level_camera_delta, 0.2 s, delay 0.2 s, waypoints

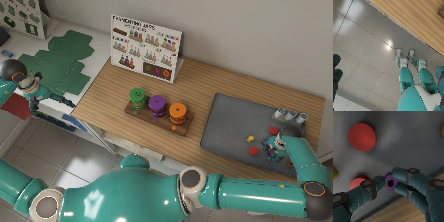R 410 1035 292, -1 100 -1, 58 0 -81, 9, tips 0 -13 144, 12 13 145, -12 14 145. L -504 747 415, 0 100 0, 99 0 12, 126, tips 0 75 145, 12 -74 147, -12 -74 147. Base. Camera 1088, -6 89 46, 100 7 0

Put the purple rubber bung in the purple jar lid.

R461477518500492500491t500506498i500497499m500494498 L500501500500500500500 B499500500
